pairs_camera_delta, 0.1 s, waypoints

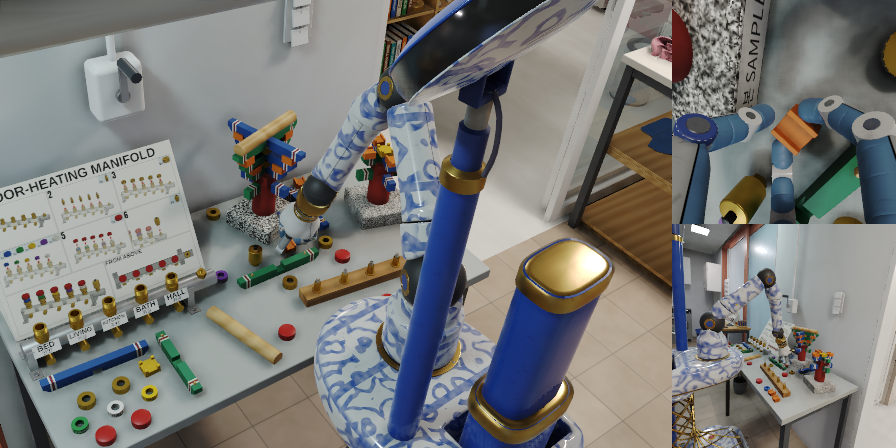R -114 38 1802, -33 44 84, 47 84 -26, 25, tips 0 -17 146, 20 10 147, -21 10 146. Base. Camera 1964, 9 -76 -64

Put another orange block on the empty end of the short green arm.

position x=+2 y=-12 z=-11 grip=-15 thumb thumb_x=+0 thumb_y=+0 thumb_z=+0 index index_x=-5 index_y=-1 index_z=-2 middle middle_x=+4 middle_y=+0 middle_z=-1 | base forward=+0 left=+0 turn_left=+0.0
